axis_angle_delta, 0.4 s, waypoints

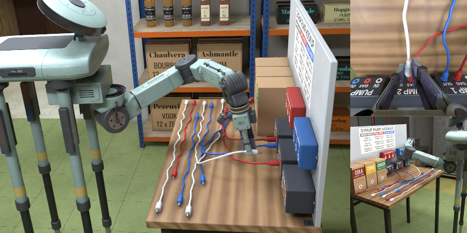R 735 -175 116, 21 -3 -98, 13 99 0, 17. Base. Camera 581 -1542 889, -6 90 -42, 100 5 -5

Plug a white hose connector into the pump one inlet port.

position: 2.2 14.7 -1.7; rotation: 0.07 0.05 1.00 2.5; gripper: 0.0
base: 0.0 0.0 0.0
